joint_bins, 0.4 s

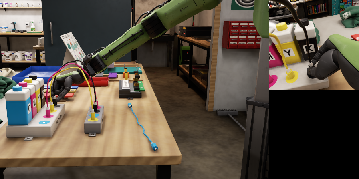R joints -26 65 44 20 134, 324 -736 70, 65 20 -74, 35 -93 6, 2, tips 18 34 124, 17 58 125, 7 45 63, -10 43 56. Torso joints 814. Base. Camera 950 235 388, -72 -65 -24, -67 75 1

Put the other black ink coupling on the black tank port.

132 125 124 130 121 0 129 129 126 128 126 126 128 128 128 128 128 128 128 128 128 128
